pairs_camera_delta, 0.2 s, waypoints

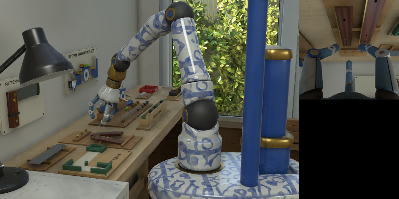R -195 79 1669, -34 89 32, -70 -1 -71, 55, tips 0 -36 146, 31 17 146, -30 17 146. Camera 533, -1 -97 -22

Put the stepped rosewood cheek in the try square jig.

position x=+1 y=+10 z=+7 rotation rx=-1.1 ry=+0.1 rz=-2.9 grip=+1 thumb thumb_x=+0 thumb_y=+0 thumb_z=+0 index index_x=+0 index_y=+0 index_z=+0 middle middle_x=+0 middle_y=+0 middle_z=+0
